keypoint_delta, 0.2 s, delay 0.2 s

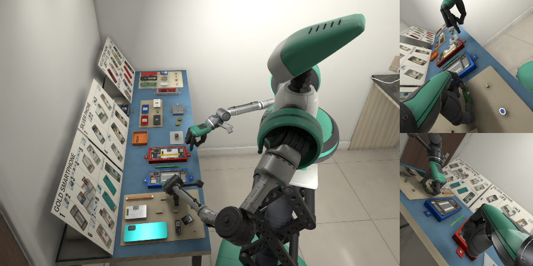R -21 1017 1181, -38 90 -22, -79 -44 -43, 0, tips 21 44 80, 17 47 124, 6 44 74, -10 40 66, -22 39 59. L -81 1085 936, 0 100 0, 13 0 -99, 22, tips 17 -21 106, 17 -72 108, 7 -44 68, -10 -40 60, -21 -40 55. Base. Camera 1941, 1 62 79, 100 -2 0

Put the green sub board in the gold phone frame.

R500500500t500500500i500500500m500500500r500500500l500500500 L504480521499500504501500495t500498499i500503499m500500499r499499499l500500499 B500500500
